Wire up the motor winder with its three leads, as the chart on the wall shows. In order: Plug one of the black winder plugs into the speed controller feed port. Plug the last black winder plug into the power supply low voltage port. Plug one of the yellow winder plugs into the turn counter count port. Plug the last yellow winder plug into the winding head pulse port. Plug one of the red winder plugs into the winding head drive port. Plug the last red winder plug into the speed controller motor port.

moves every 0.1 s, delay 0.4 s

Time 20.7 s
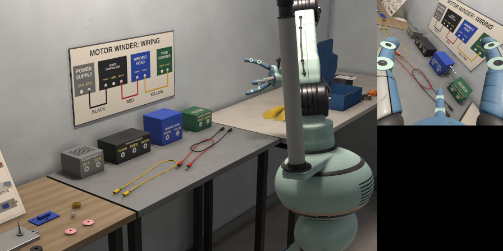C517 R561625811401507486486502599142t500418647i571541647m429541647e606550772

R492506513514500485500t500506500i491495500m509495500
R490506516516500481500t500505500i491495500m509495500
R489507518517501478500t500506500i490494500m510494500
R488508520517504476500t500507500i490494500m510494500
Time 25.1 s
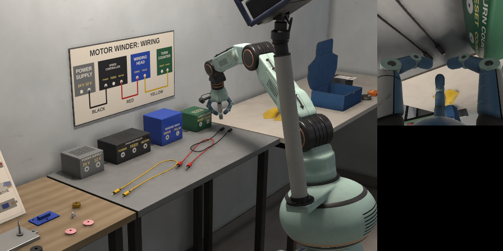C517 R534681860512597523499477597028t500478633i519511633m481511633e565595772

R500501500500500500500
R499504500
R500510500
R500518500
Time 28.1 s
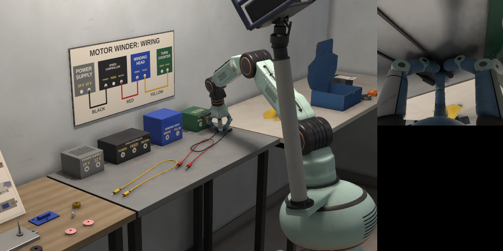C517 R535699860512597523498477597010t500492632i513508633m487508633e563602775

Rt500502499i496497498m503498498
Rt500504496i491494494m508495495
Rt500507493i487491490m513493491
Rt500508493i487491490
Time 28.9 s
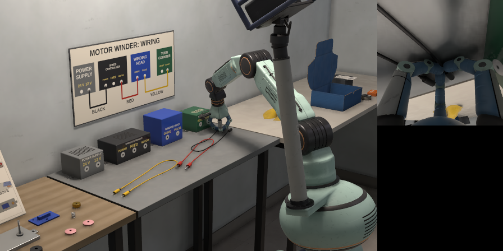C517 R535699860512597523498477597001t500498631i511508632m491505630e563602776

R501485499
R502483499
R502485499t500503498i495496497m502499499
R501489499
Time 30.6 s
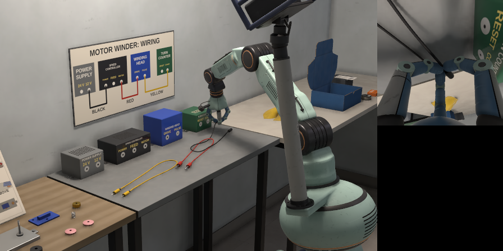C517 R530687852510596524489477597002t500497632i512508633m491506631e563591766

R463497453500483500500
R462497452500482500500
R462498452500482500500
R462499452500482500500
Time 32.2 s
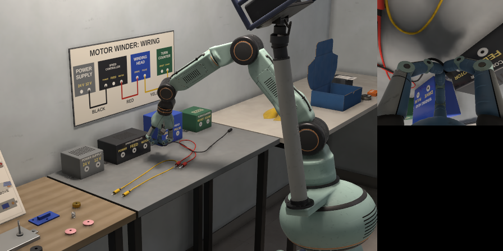C517 R464684769481596523410474535002t500497632i512508633m491506631e547582732

R484509487499494501500
R490507492499496500500
R495504496
R498501498500499501500
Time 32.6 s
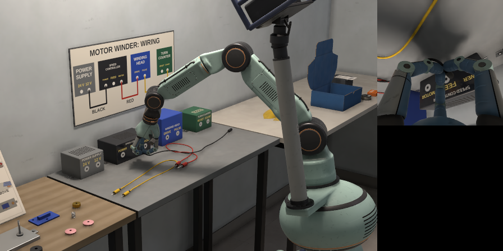C517 R451689755477595519405473517002t500497632i512508633m491506631e539588729

hold
hold
R496500504
R493501506500501500500
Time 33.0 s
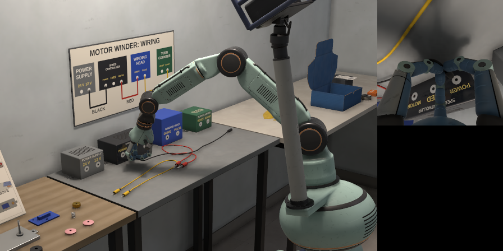C517 R447692752476595517404473512002t500497632i512508633m491506631e537590729

R493501506
R494500504501500500500
R495500504
R496500503501500502500
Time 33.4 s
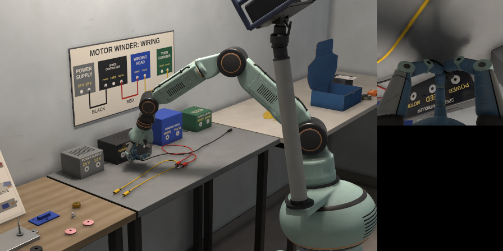C517 R445691753475595517405473512002t500497632i512508633m491506631e536591729

R497500503503500505500
R497500503505500507500
R497500503507500509500
R496500503508500510500
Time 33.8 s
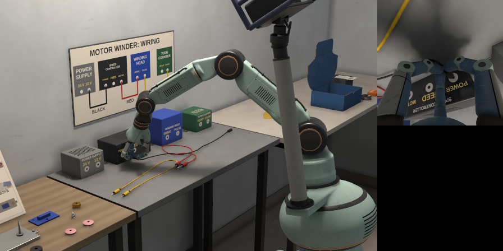C517 R443692755475595518405472512002t500497632i512508633m491506631e535593730

R495499503507501509500t500505497m503498498
R495499503505500508500t500506497i492497496m504498498
R494500504503500505500t500506496i491497494m504498497
R492500506501500503500t500507496i490497494m505497497
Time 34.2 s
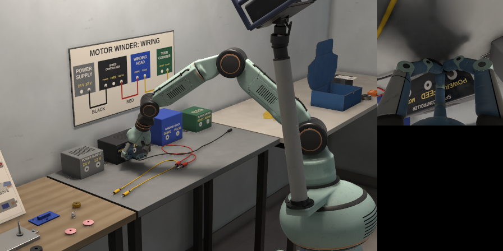C517 R442692756464590526408461509003t500496633i512507633m491505631e537590728

R491501507t500508495i489497493m505498496
R490500508i488497493m506498496
hold
Rt500510493i486498492m508498495
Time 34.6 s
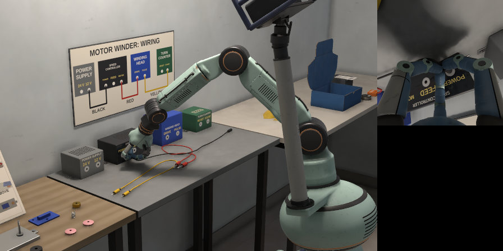C517 R441691756456584531412452506003t500496633i514504633m491504630e538589728

hold
Rt500511492i484497491m509497494
R495501504
R498501502t500505495i488499494m505499497
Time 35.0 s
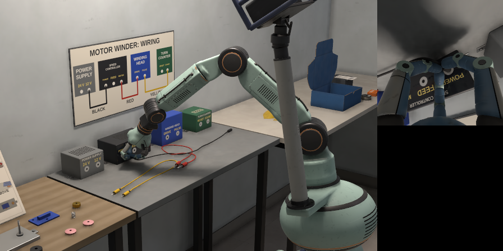C517 R439691758456584531413452506004t500495634i516502632m491503630e537590728

R501500500t500492499i497504498m496504500
R504498497t500484499i503508500m491507502
R507495495t500483500i505507500m490507502
R511489492t500486500i505506501
R515483492i502503501m497502501
R522481501500501500500t500499500
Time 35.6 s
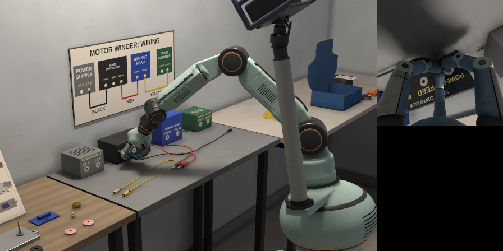C517 R440691757455584531413451506008t500491632i515504632m490505630e538588728

R529483514500502500500t500503500
R536490529500503500500
R540496540499504500500i500499500
R543499546499504500500
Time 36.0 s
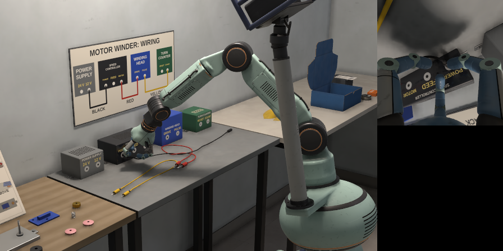C517 R445685755455584531413451506030t500475632i519511633m481511632e545582727

R543499546499504500500
R542499545499504499500
R543499546499505497500
R543499546499505496500
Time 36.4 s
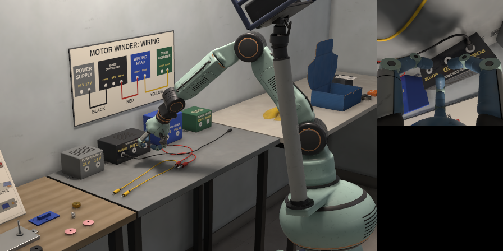C517 R462681769456584533414450511028t500478632i519511633m481511633e556575731

R541499544498505495500
R542499545498505493500
R543500546498506492500
R542500546498506491500
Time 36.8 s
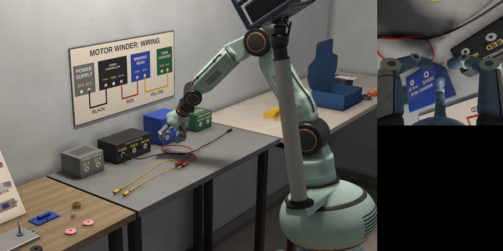C517 R481681789460585534414452517028t500478632i519511633m481511633e564572736

R542500546497506490500
R542500546497506489500
R543500547497507489500
R542500545497507489500
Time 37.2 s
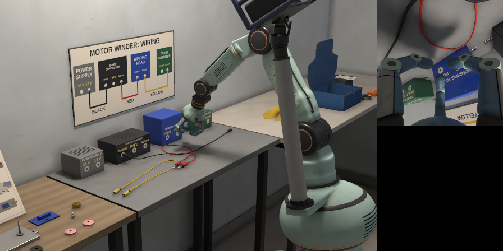C517 R499681809471589534411461526028t500478632i519511633m481511633e568572742

R541501544496507488500
R537501541496507489500
R533501537497506490500
R527500529498505491500
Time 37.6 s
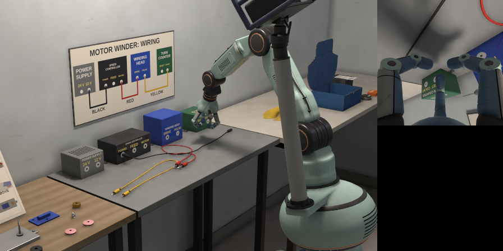C517 R519681829488594531410477536028t500478632i519511633m481511633e568577751

R521500522498504493500
R516500517499503495500
R513501515499502496500
R507501509499501497500
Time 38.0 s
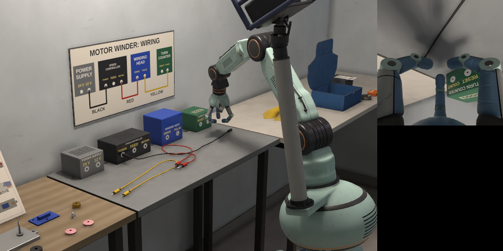C517 R535682846505597525411493545028t500478632i519511633m481511633e568585762

R503500503
hold
hold
R499507500
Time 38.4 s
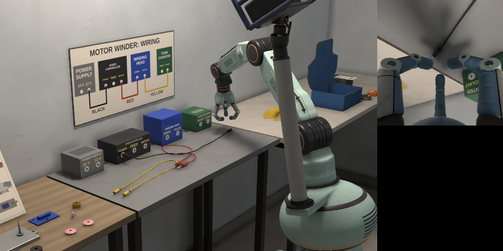C517 R542682853513597522413501549028t500478632i519511633m481511633e568589767

R499514501500501500500
R500522502
R500526502
R500524502501501500500
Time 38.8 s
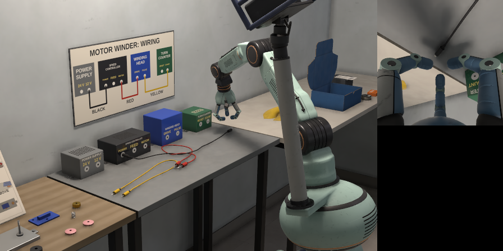C517 R542682854514597522413501549028t500478632i519511633m481511633e568589768

R500519502
R500514501
R500511500
R500508500
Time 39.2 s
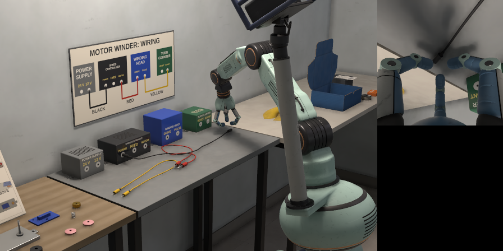C517 R542692854514597522413502550028t500478632i519511633m481511633e566594771

R500507500
R500504500
hold
Ri501501501
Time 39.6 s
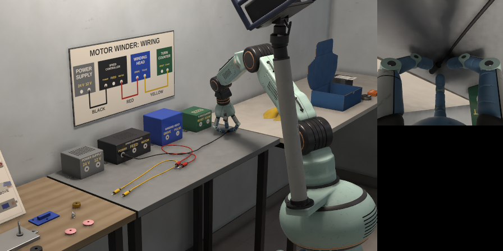C517 R542698855514596522414501550028t500478632i519511633m481511633e566596772

Ri502501502
Rt500504501i497499502m504497500
R501503500t500505500
R501504501i497498501m504497500
Rt500504500i497498501m505498500
R501504500t500504500i497498501m505498500
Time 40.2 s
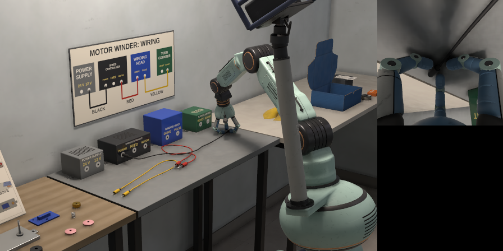C517 R542699855514596522414501550027t500478632i518510631m481511633e566596772

Rt500504500m505498500
Rt500498500i497498501m499500499
hold
Ri497497501
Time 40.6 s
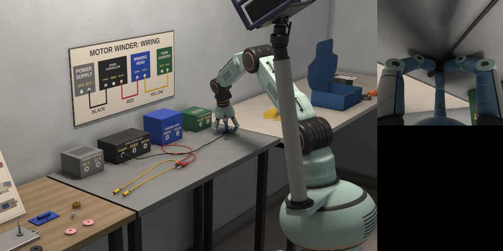C517 R542699855514596522414501550015t500484633i513508631m487508633e566596773

Ri497497501m499500500
Ri497497501
Ri497497501
Ri497497501
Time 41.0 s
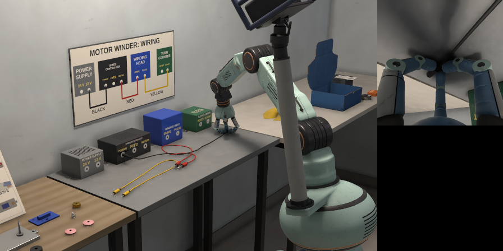C517 R542699855514597522414501550013t500483633i509506632m487508632e566596773

Ri497497500
Rt500503498i499499498m503498498
Rt500507496i495497494m507496495
Rt500510494i491494491m511493492
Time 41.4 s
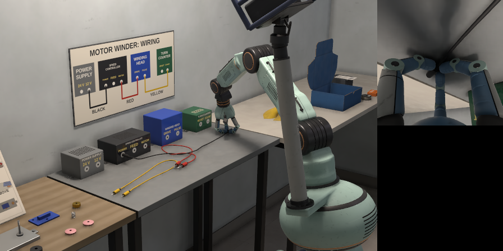C517 R542699855514596522414501550010t500482633i505503632m487508632e566596773

Rt500510495m510494493
hold
R501499501i491493493m509494494
R500496501
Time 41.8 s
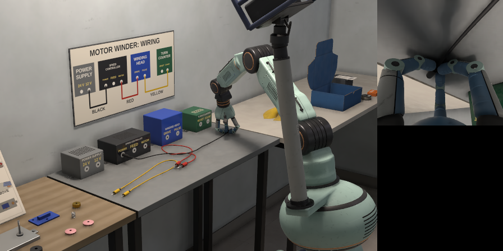C517 R542699855514596522414501550004t500485631i502503630m490507630e566596773

R500491500t500507496i492494494m508494495
R500487499t500507497i494495495m506495496
R500484500
R500483501i493495494m507495495
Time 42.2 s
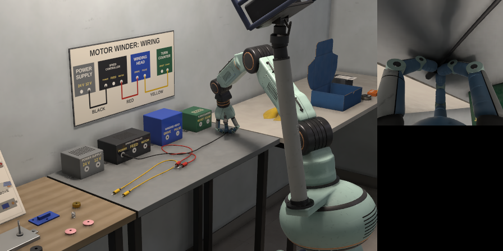C517 R542699855514596522414501550003t500486632i502503630m491506631e566596773

R500485500i493494494
R500489500
R500494500
hold
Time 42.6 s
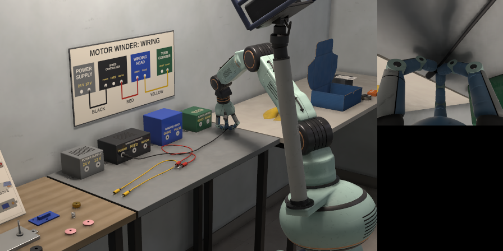C517 R542693855514596522414501550003t500486632i502503631m491506631e567593771

hold
hold
R494498494500498500500
R488496487500496500500
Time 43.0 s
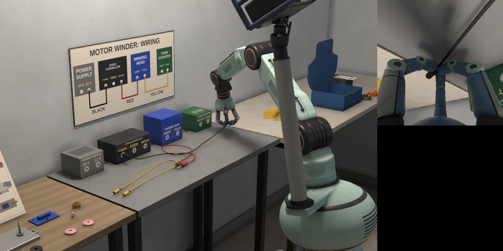C517 R542689855514596522414501550003t500486632i502503631m491506631e567592770

R479493477500493500500
R472491469499490500500
R464490461499487500500
R460492457500486500500t500508495i492494493m508495494
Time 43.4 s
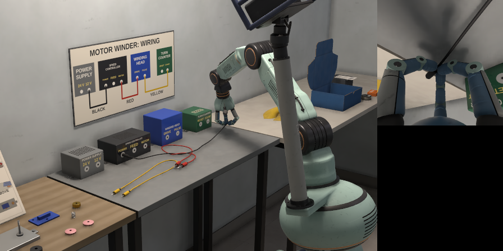C517 R539688852514596523412501548003t500486632i502503631m491506632e566591768

R458494454500485500500t500507496i493494494m507495495
R458496453499485500500
R458497453499485500500t500508495i492493493m508494494
R458497453499485501500t500509494i490493491m510493492
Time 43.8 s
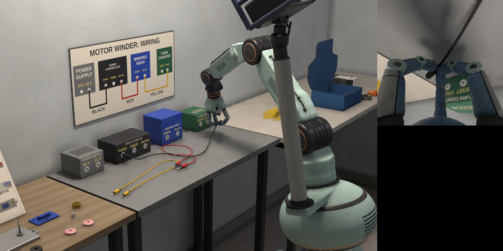C517 R524685836509596525405501531003t500486632i502503631m491506632e563584758

R458497453499485501500t500510493i489492490m511493491
R458498453499485500500t500510494
R458498453499484500500t500509495i491493492m509494493
R458499453499485500500t500510494i490493491m510493492
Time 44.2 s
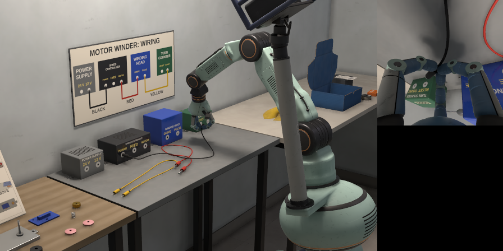C517 R506683815503596526400501508003t500486632i501503631m491506632e560580747

R458499453499485501500i489492491m511493492
R457500452499484501500
R458501453500485500500i489492490
R458502453500485500500i490493491m510493492
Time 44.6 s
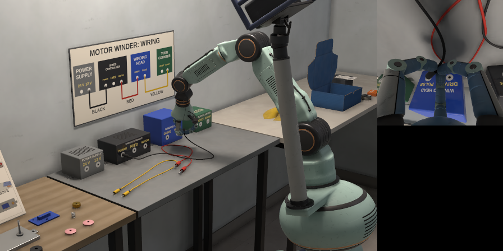C517 R487682794498597526401502485002t500486632i501503631m491506632e555579740

R459502454499485501500t500509495i491493492m509494493
R458502453499484501500t500508495i492494493m508495494
R459502453500484500500t500509495i491493492m509494493
R458503453500485500500t500510494i490492491m510493492
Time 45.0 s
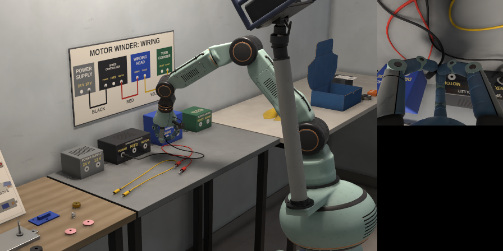C517 R468682773492597525408502462002t500486633i501502632m491506632e547582734

R457504453499485501500t500509495i491493492m509494493
R459506455499485501500t500510494i490492491m510493492
R461509459500486501500t500511493i489492490m511492491
R463512462500487501500
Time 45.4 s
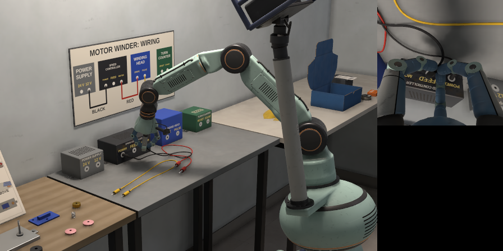C517 R450683752487597522419502441002t500486633i501503632m491506632e537589727

R470513471499490501500
R476512479499492501500
R483509485500494501500
R489506490500496500500t500508495i492494493m508494494
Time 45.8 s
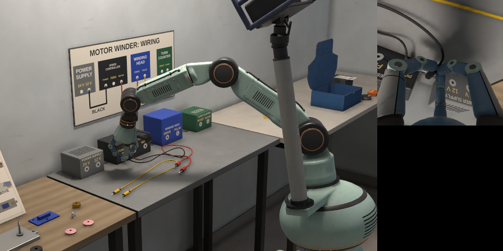C517 R432687733482597518434502425002t500487633i501503632m491506632e526601719

R495503495
hold
R500499500500500501500
R500499501
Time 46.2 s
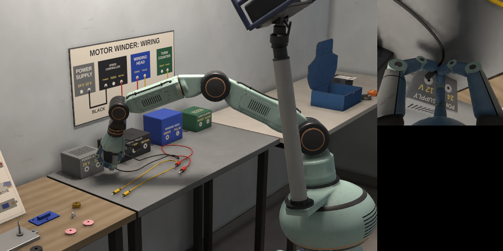C517 R424691725481597516441501419002t500486633i501503632m491506632e521610716

hold
hold
hold
R496501501499499499500
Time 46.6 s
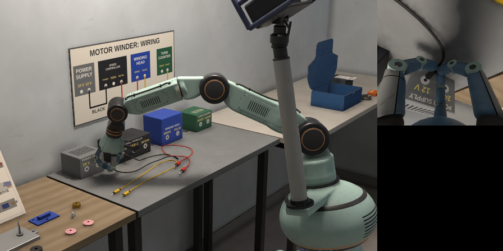C517 R424691725480597516441501419002t500486633i501503632m491506632e521610716

R493502502498498497500
R494503503
R495502504499499499500
R496500504500499500500
R496500504501500501500
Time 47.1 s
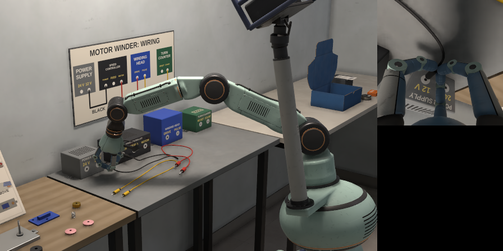C517 R422691725481597515442501418002t500486633i501503632m491506632e519614716

R496501503503500504500
R497500502505500506500
R498499502507500509500m508494494
R497499502509500512500t500509494i491493492m509493493
